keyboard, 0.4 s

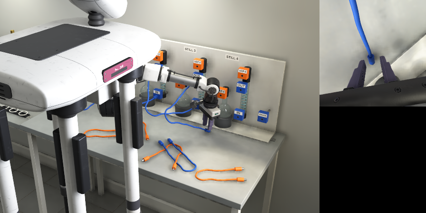R 235 955 1728, -3 99 16, -47 -15 87, 32. Base. Camera 999, 0 44 90, 100 -1 0

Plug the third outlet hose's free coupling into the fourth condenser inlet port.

> f21 k1 e4 l1
